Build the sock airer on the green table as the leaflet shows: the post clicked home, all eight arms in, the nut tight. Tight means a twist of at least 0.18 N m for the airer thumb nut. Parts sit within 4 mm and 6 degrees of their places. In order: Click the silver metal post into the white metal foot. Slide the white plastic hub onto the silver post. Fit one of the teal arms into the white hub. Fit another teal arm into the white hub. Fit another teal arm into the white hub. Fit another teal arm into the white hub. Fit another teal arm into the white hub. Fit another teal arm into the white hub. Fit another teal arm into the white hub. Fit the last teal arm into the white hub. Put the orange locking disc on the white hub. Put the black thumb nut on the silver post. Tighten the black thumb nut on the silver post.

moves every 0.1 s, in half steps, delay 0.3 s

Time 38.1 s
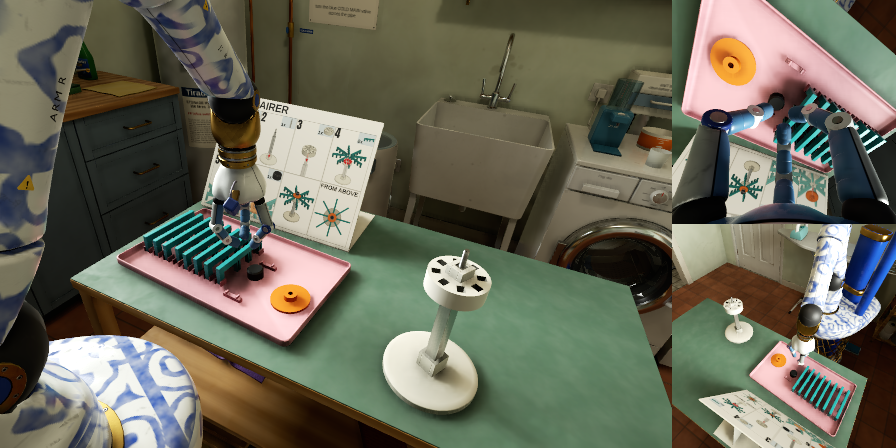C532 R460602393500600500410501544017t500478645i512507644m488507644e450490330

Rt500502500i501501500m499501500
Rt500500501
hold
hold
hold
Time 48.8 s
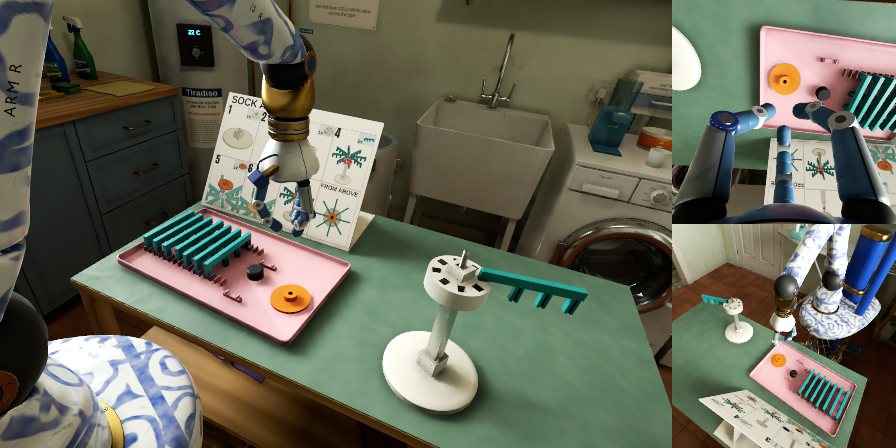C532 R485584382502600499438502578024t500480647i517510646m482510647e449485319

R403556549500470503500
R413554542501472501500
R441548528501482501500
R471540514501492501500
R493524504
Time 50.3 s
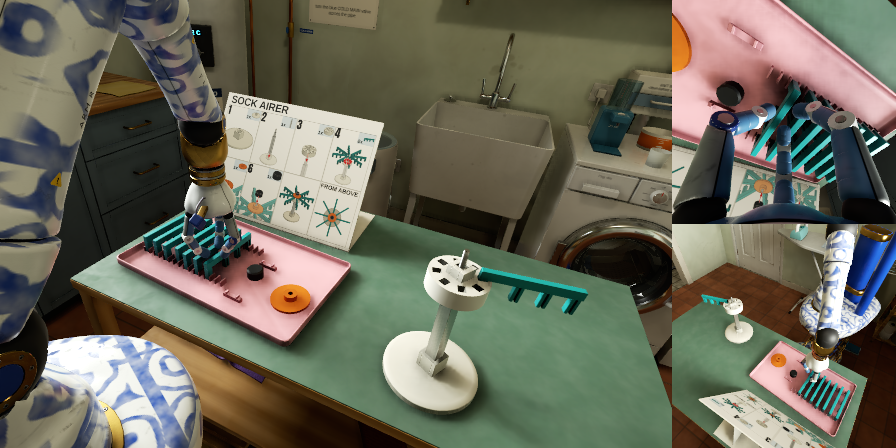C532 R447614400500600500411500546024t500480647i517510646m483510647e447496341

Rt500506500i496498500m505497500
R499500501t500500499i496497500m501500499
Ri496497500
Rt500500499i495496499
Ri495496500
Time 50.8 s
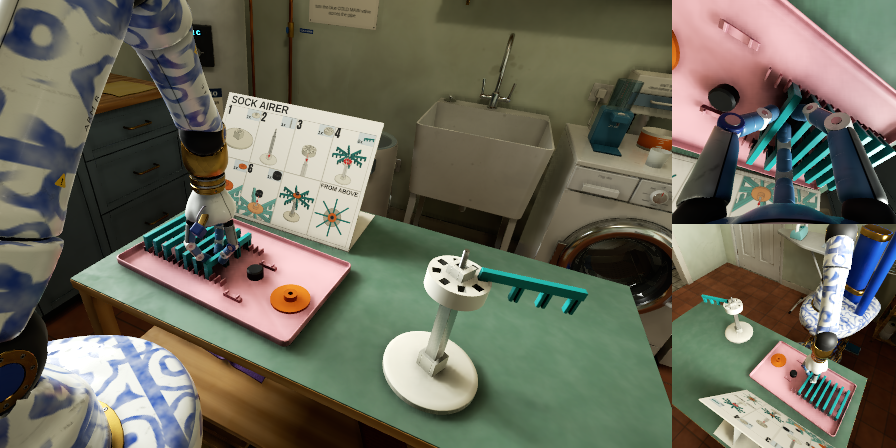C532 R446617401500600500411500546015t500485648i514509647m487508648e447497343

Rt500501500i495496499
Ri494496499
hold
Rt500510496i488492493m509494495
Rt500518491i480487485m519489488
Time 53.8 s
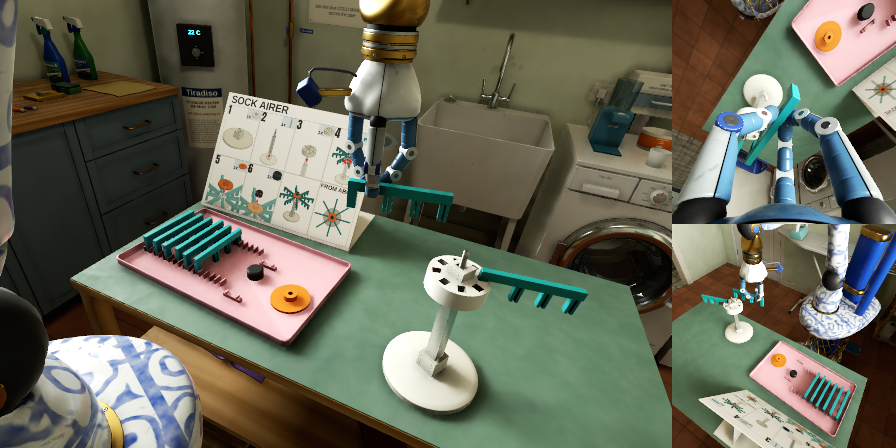C532 R516551358502600498526501597004t500485646i504505646m493505643e450483310

R602524439499552499500
R595548443499552499500
R579570452499548499500i481481482
R559578463497540497500
R533568479499524496500
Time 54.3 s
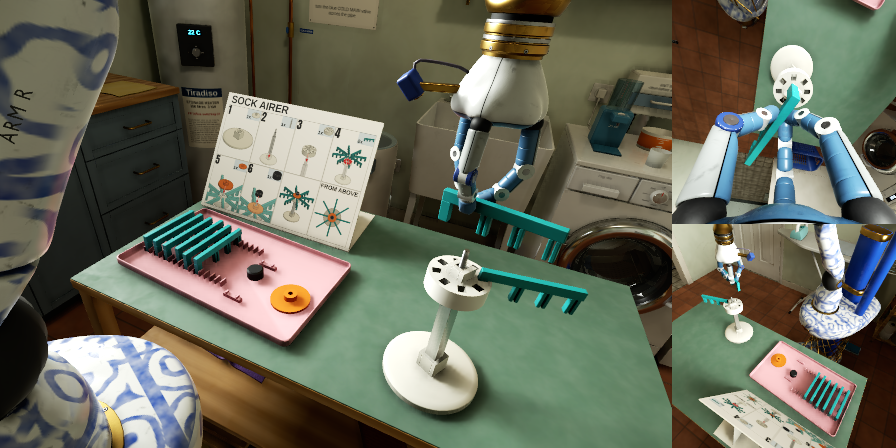C532 R543549342501600496567502574004t500485646i504505646m493505643e465489314

R511548492500510497500
R500526500
hold
hold
R500498500
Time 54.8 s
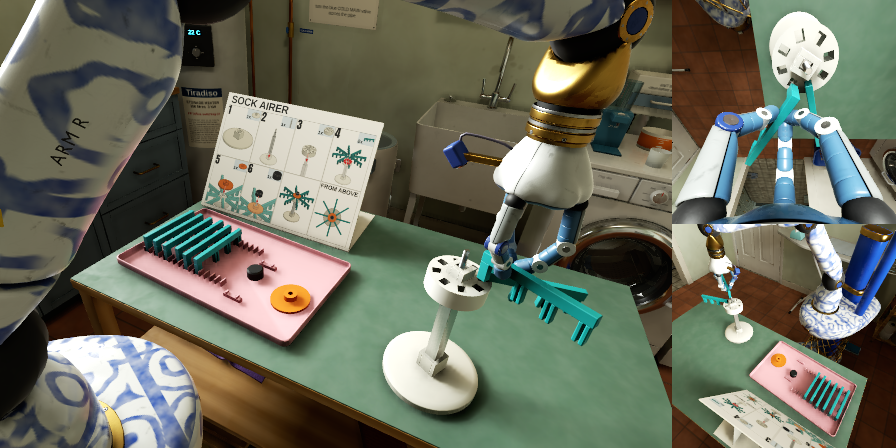C532 R554565335501600495583502555004t500485646i504505646m493505643e475495316

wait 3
Rt499523487i482481483
hold
hold
R497504500
R496510501
R497510500
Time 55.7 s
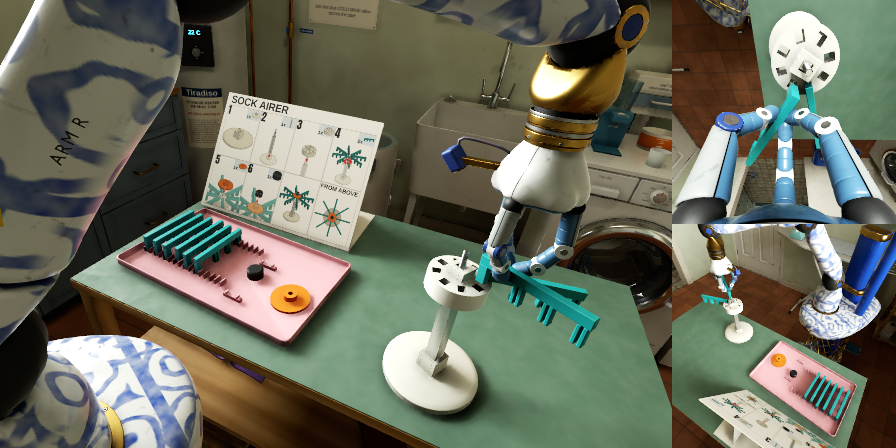C532 R554565335501600495583502555004t500485646i504505646m494505643e475495316

R500508500
R501506499
R501508499
R503508500500498503500
R503510500501498504500
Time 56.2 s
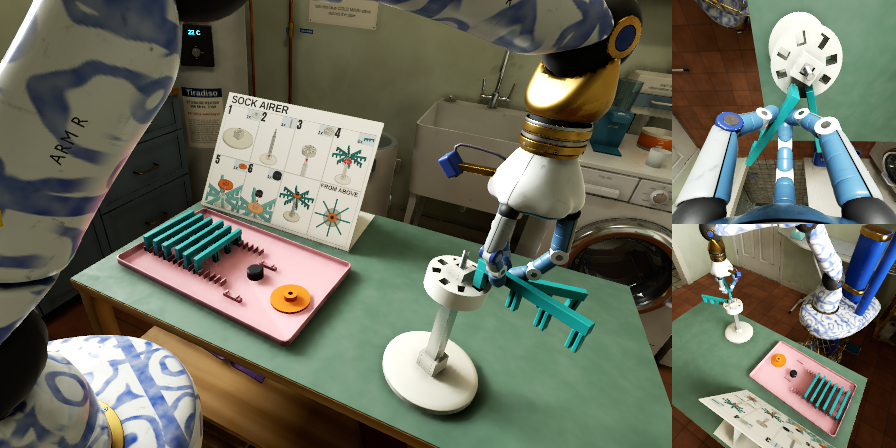C532 R553567335501600495583502555004t500485646i504505646m494505643e475495316

R503510500501498504500
R501508499501498504500
hold
R500502500
Rt499523486i483480483
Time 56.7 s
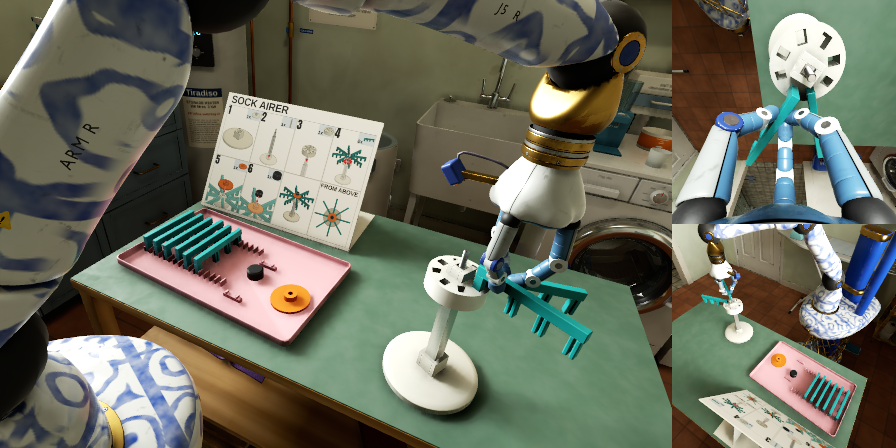C532 R554570335499600496582503557004t500485646i504505646m494505643e477496317

hold
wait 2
R501510499501498504500
R501518499503498506500
R503520500
R500516500
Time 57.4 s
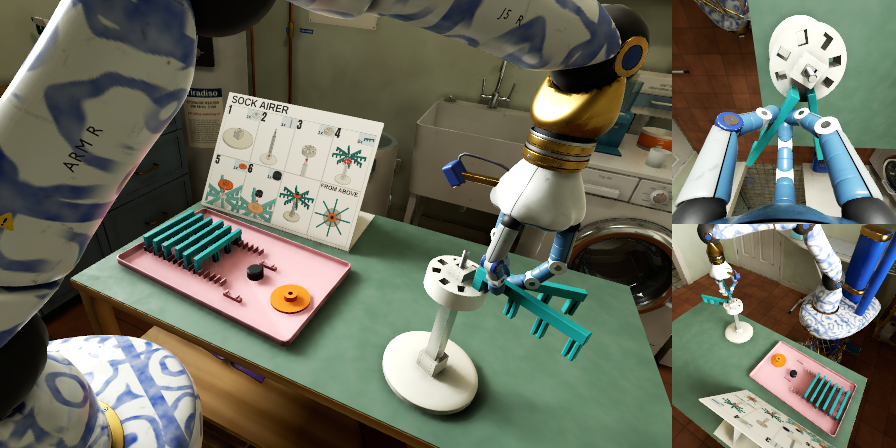C532 R554570335498600496582504557004t500485646i505505646m494505643e478497317

R499512501
R500508500t500522488i477484480
R500504500
hold
hold
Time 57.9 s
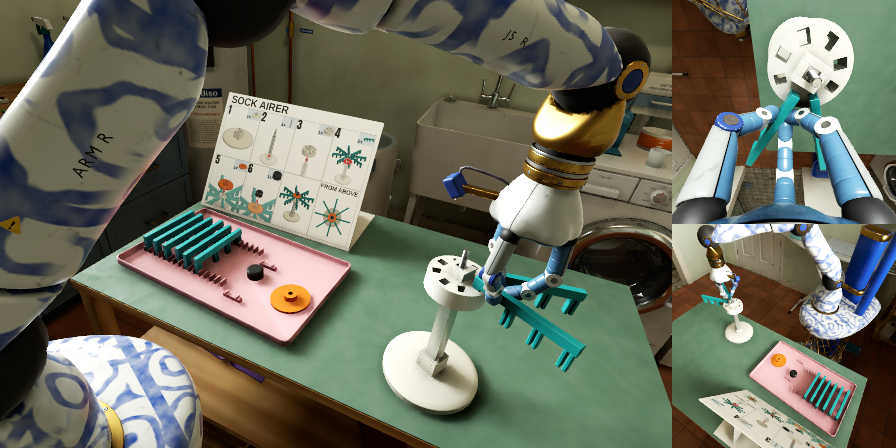C532 R554575335495600497582505558004t500485646i505505646m494505643e480499317

Rt500517491i483487486m514490490
R500498500t500506497i494495496m505497497
Rt500499500i501500500m499500500
Rt500499500i501500500m499501500
Rt500499500i501501500m499501500
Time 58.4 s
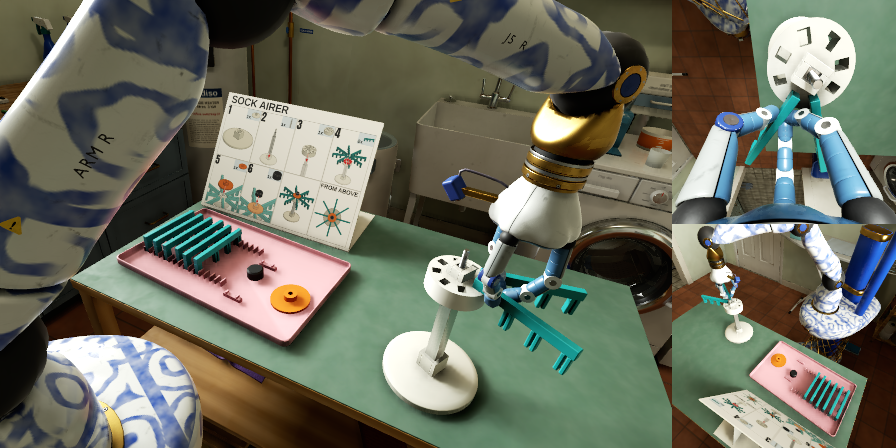C532 R554575335495600497582505558004t500485646i504505646m493506643e480499317

R500496500t500499499i502501499m498501499
R500480500t500496499i506503499m495502500
R499460501500498500500t500495500i511504500m494502502
R489434505500490500500t500497500m494502503
R477414514500480500500t500501500i506501501m496501502
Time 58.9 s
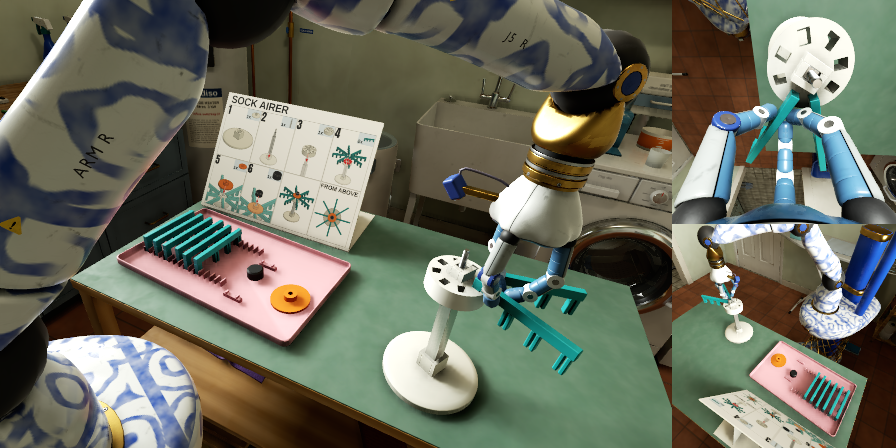C532 R554575335495600497582505558011t500482647i507507646m491507643e480499317

R464398523500468500500m497501501
R453396532501460501500
R438410537501456501500
R426434544500452500500
R417484552500452500500
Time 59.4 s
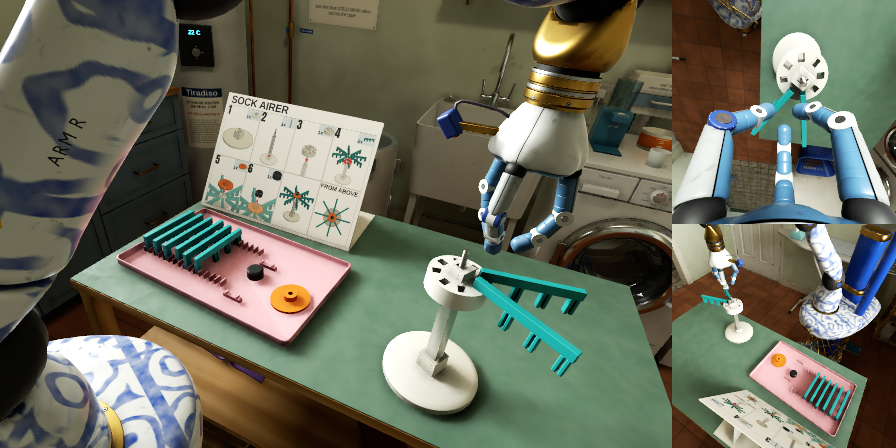C532 R548554339497600497570505571023t500480646i517510646m484509646e475495315

R408530557501454501500
R405556557501456501500
R405558557501456501500
R405560557501456501500
R408560557501456501500
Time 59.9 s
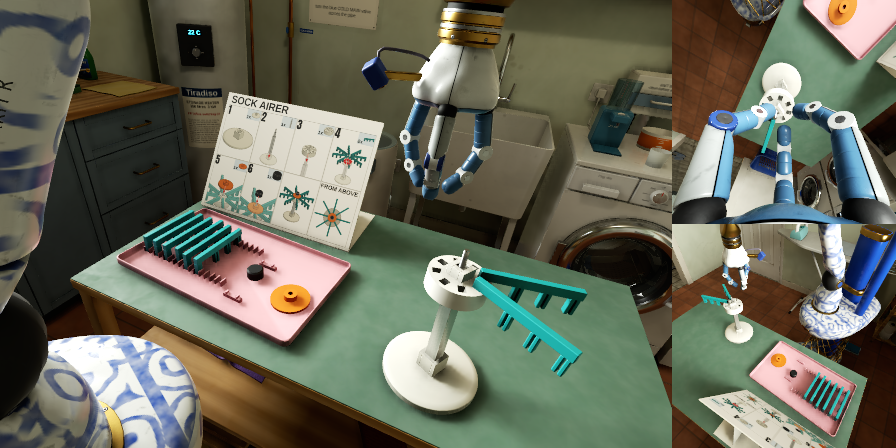C532 R528548351498600496535504594023t500480646i517510646m483510646e460487313

R407562556501456501500
R407562556503456503500
R407562556503454503500
R407562556501454501500
R407560556501456501500
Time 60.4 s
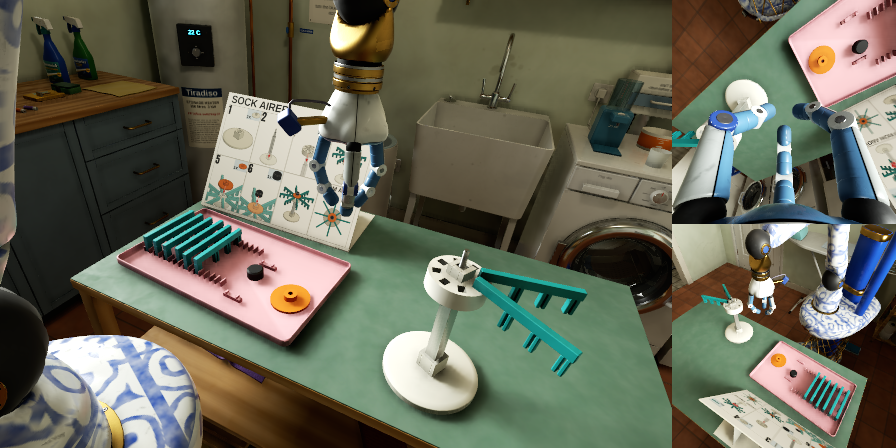C532 R503564366500600496496504600023t500480646i517510646m483510646e450483311

R407560556503456500500
R410562556504456502500
R407562556503456503500
R408562555501456501500
R407562556503456500500
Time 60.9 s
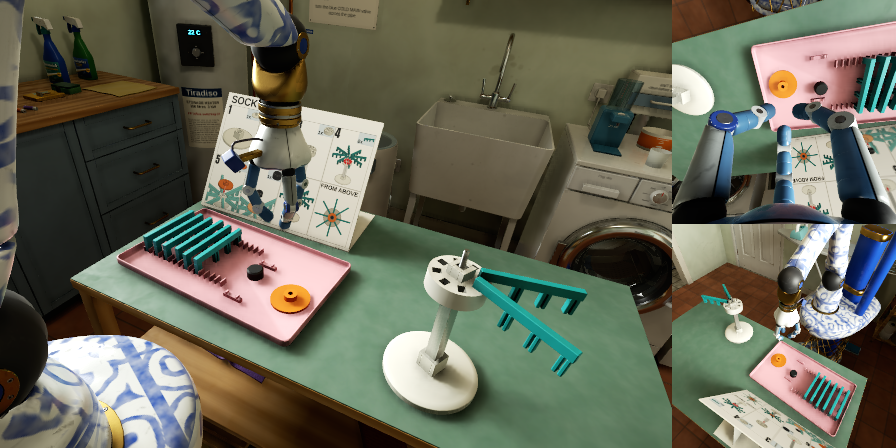C532 R478581381501600497456503590023t500480646i517510646m483510646e446484316

R408562557504456502500
R410560556503456503500e492526561
R414558552501458501500e489530563
R423556546503464500500
R450548531503476500500
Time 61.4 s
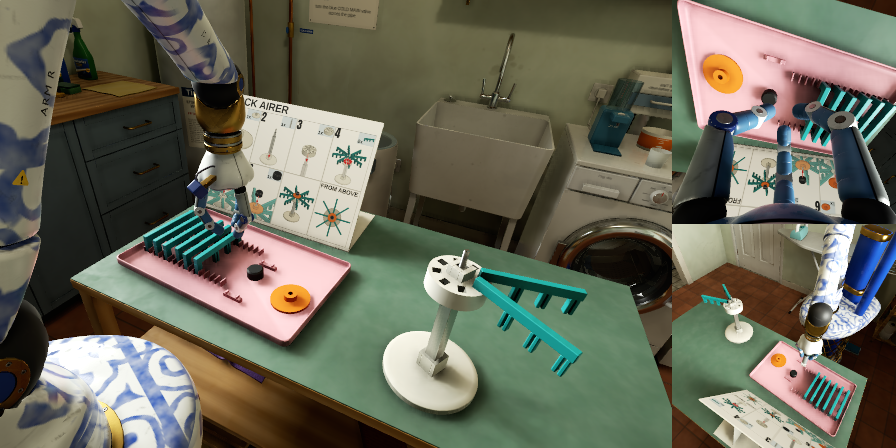C532 R454597395501600499424501565023t500480646i517510646m483510646e447488328

R477538514
R494522503501496501500
hold
hold
R500500500
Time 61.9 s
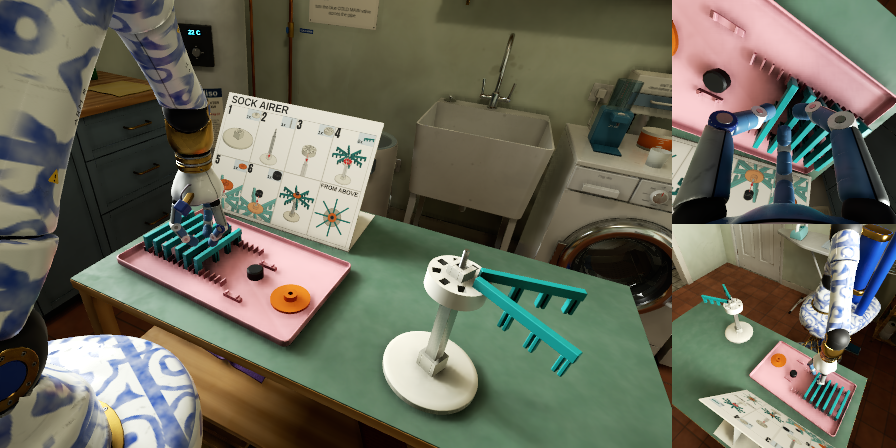C532 R440610404501600500412501547023t500480646i517510646m483510646e445495341

hold
hold
hold
R503514500500502500500
R503530500
R501536501500502500500
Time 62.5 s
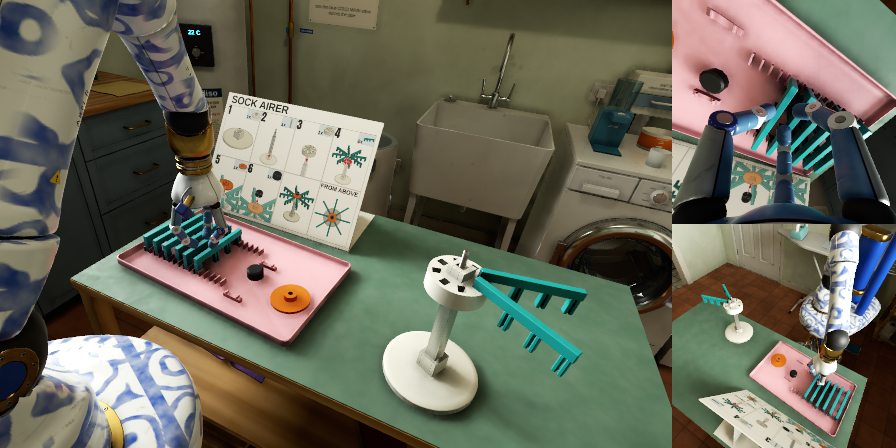C532 R440611404500600500411500546023t500480646i517510646m483510646e445496342

R500530500t500502500i498499500m501499500
R497516500t500504500i496498500m503498500
Rt500504500i496498500
Rt500504500i496497500m503498500
Rt500504500i496497500m504498500
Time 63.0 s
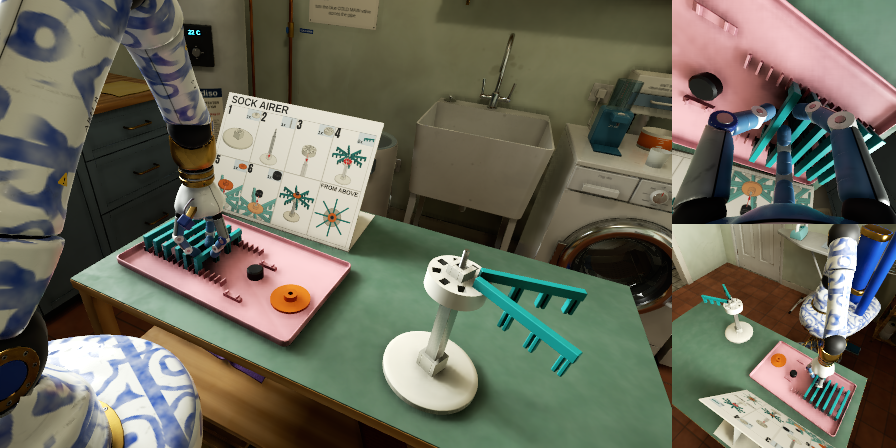C532 R441617404500600500412500547023t500481646i517510646m483510646e446498345

R499500501t500499500i496497500m501499500
Rt500504498i495497497m504497498
R500500500t500513494i486491491m514492492
Rt500520489i479487484m522487485
Rt500521488i480486484m521486484
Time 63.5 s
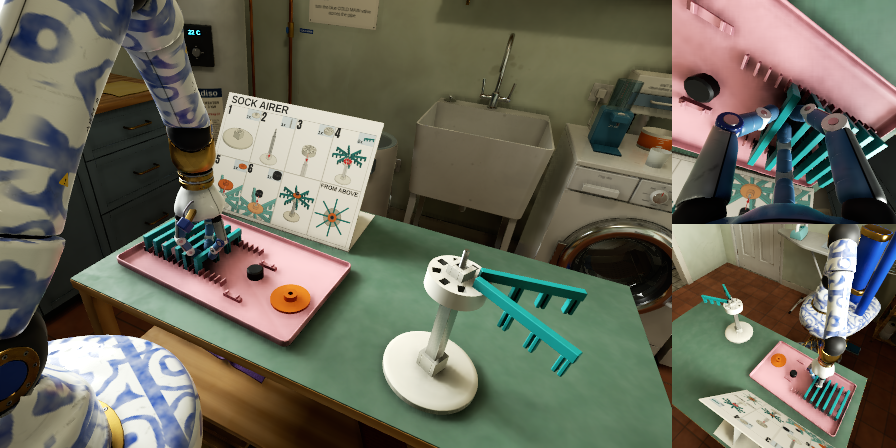C532 R440618404500600500412500547015t500484647i512508647m487508647e445499346

Rt500522487i483485486m516486487
hold
Ri484485487m515485488
R500496500t500521488i484484487
R500480500
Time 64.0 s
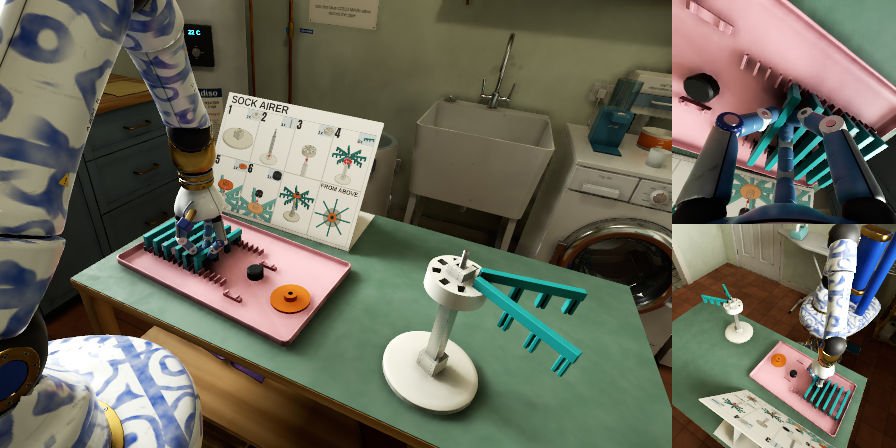C532 R440618404500600500412500547005t500486646i506506644m494506643e445499346

R501460499i485484486m514484487
R516442493500502500500
R534430487500504500500
R564434472500508500500i486483487m513484488
R590444461500512500500
R604450456499512499500
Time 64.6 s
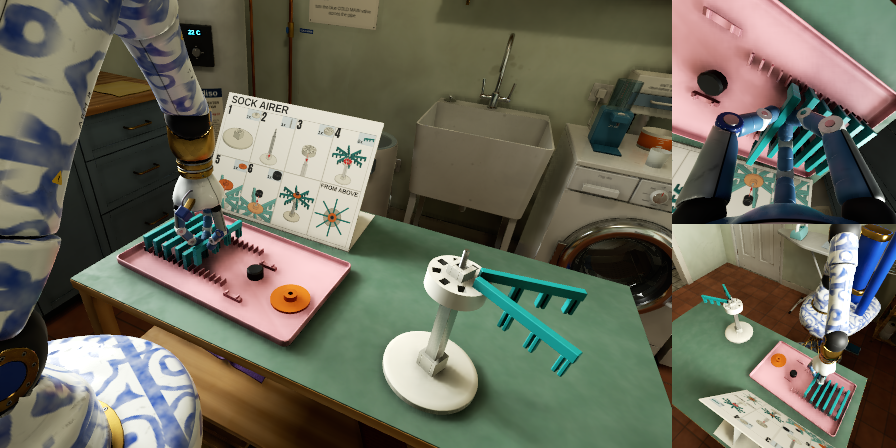C532 R441610404500600500412500548005t500486646i506506644m494506644e445496342

R607450456499512499500
R606450454500514497500t500522487i487483487m512484488
R606450454500514497500
R606450454499512499500i488482488
R607450456499512499500m511483489
